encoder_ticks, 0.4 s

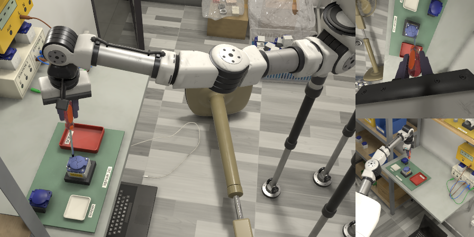R joints -14 102 83 33 -89 -96 67, 958 -33 254, 13 -2 -99, 99 6 13, 22. Torso joints 679. Base. Camera 883 661 1066, -18 -59 -79, -96 29 0
1885,3206,2988,2422,1038,950,2815,22,679,0,0,2048

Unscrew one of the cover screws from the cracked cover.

1886,3198,2981,2416,1043,954,2281,0,678,0,0,2048
